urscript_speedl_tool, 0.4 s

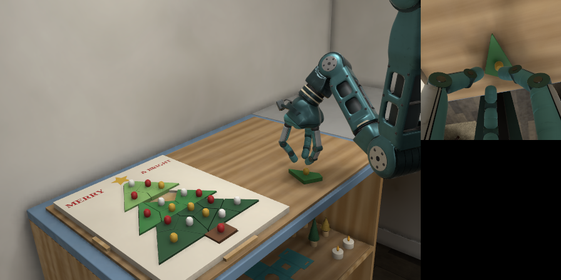R 213 488 1014, -1 100 0, 100 1 3, 24, tips 0 -20 152, 18 10 153, -18 10 152. Base. Camera 566, -2 39 92, 100 6 0

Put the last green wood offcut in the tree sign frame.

speedl(in_tool([0.009, 0.021, 0.016, -0.01, -0.02, 0.05]), a=5)
rq_move(213)
set_thumb([0.000, 0.000, 0.000])
set_index([0.000, 0.000, 0.000])
set_middle([0.000, 0.000, 0.000])
set_base([0.000, 0.000, 0.000])
